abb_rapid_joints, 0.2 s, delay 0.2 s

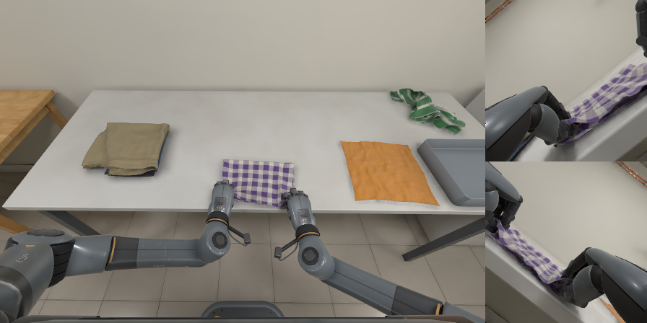R joints -2 49 -57 99 -80 -50 125, 466 -155 819, 68 4 -73, 73 5 68, 0, tips 17 41 122, 24 56 124, 6 56 123, -13 51 121. L joints 31 39 -92 92 -55 -72 123, 504 45 823, 68 -4 -73, -73 6 -69, 0, tips 15 -37 124, 24 -50 125, 6 -50 125, -13 -48 121. Torso joints 716. Base. Head 0 52. Camera 125 0 1464, 62 0 -78, 0 -100 0
T_ROB_R: MoveAbsJ [-2.3,48.9,-57.3,98.7,-79.8,-49.5,125.4], vmax, fine, tool0;
T_ROB_R: g_MoveTo 0.0;
T_ROB_R: Set_thumb [16.9,40.7,121.9];
T_ROB_R: Set_index [24.3,56.4,124.3];
T_ROB_R: Set_middle [5.6,55.5,123.5];
T_ROB_R: Set_ring [-13.0,51.4,121.0];
T_ROB_L: MoveAbsJ [31.2,39.0,-91.6,91.9,-54.6,-72.4,123.0], vmax, fine, tool0;
T_ROB_L: g_MoveTo 0.0;
T_ROB_L: Set_thumb [14.9,-37.1,124.0];
T_ROB_L: Set_index [23.7,-49.5,124.6];
T_ROB_L: Set_middle [5.6,-50.1,125.5];
T_ROB_L: Set_ring [-12.6,-47.7,120.8];
Set_torso [716.0];
Set_base [0.0,0.0,0.0];
Set_head [0.0,51.7];

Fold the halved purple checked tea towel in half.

T_ROB_R: MoveAbsJ [-2.7,50.7,-56.9,98.8,-80.3,-49.0,127.3], vmax, fine, tool0;
T_ROB_R: Set_thumb [18.3,50.9,118.0];
T_ROB_R: Set_index [23.4,48.5,121.1];
T_ROB_R: Set_middle [5.6,52.8,122.4];
T_ROB_R: Set_ring [-13.0,51.3,121.0];
T_ROB_L: MoveAbsJ [31.2,38.9,-91.7,91.7,-54.5,-72.3,123.0], vmax, fine, tool0;
T_ROB_L: Set_thumb [18.2,-56.7,116.8];
T_ROB_L: Set_index [22.8,-38.0,119.9];
T_ROB_L: Set_middle [5.6,-43.4,121.5];
T_ROB_L: Set_ring [-13.1,-48.4,120.8];
Set_head [-0.2,51.7];
